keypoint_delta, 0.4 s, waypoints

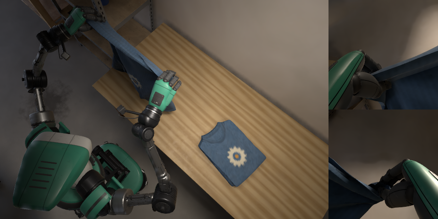R 19 639 331, 40 50 77, 22 -87 45, 0, tips 17 49 120, 21 62 127, 4 57 126, -12 49 122, -28 52 109. L -254 640 587, 73 50 47, -42 87 -28, 0, tips 17 -39 125, 22 -52 126, 4 -47 125, -12 -47 122, -28 -49 109. Base. Camera 2077, 0 95 31, 100 0 0

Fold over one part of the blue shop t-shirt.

R500500500t505531479i499468485m501486492r500501500l500501500 L500500500500499499500499499t505454471i496529485m501512493r500500500 B500501500
